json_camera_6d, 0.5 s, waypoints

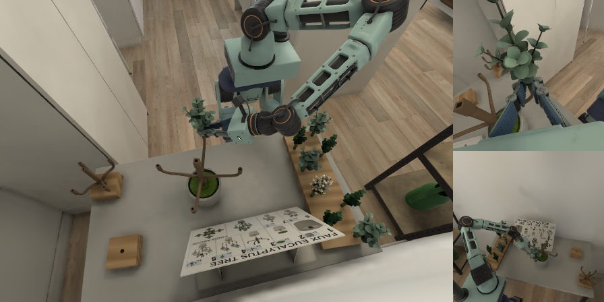R -75 -72 715, -83 2 56, 30 -82 48, 13. Base. Camera 843, -3 -51 -86
{"arm": {"position": [-0.075, -0.072, 0.715], "rotation": [-0.471, -0.571, -0.672, 0.303, -0.820, 0.485], "gripper": 0.013}, "base": [0.000, 0.000, 0.000]}

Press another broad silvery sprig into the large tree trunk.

{"arm": {"position": [-0.074, -0.071, 0.715], "rotation": [-0.468, -0.575, -0.671, 0.302, -0.818, 0.490], "gripper": 0.031}, "base": [0.000, 0.000, 0.000]}
